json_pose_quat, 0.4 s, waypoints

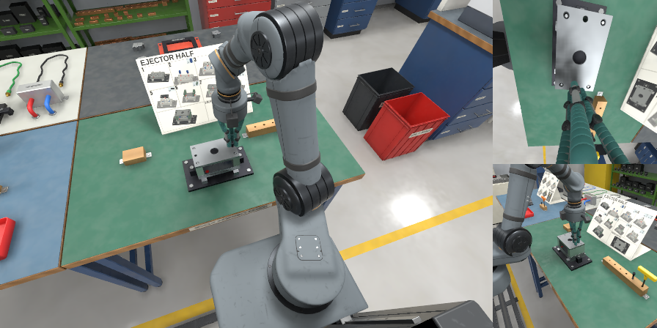R 518 29 137, 1 1 -100, 65 76 1, 12. Base. Camera 8 146 748, 54 -18 -82, -31 -95 0
{"arm": {"position": [0.518, 0.029, 0.137], "rotation": [0.006, 0.344, 0.939, 0.005], "gripper": 0.012}, "base": [0.000, 0.000, 0.000]}

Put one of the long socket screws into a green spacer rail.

{"arm": {"position": [0.518, 0.029, 0.128], "rotation": [0.002, 0.345, 0.939, 0.004], "gripper": 0.004}}
